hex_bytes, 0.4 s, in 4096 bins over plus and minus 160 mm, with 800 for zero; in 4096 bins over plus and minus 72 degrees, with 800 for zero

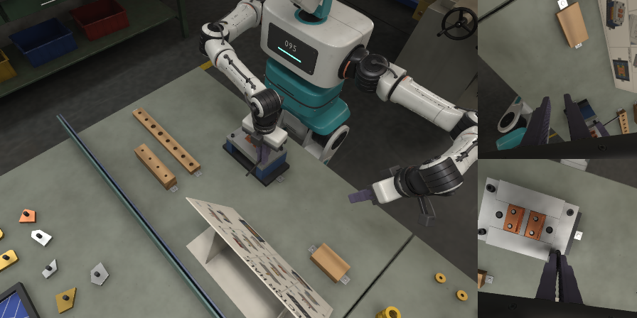R 82 858 606, 4 100 3, 77 -1 -64, 6. L 328 775 425, -28 91 31, -90 -14 -40, 26. Base. Camera 983, 1 82 58, 100 -1 0

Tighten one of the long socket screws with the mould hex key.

80D7E98007EF801951FFF800800800800800800CC1800800800
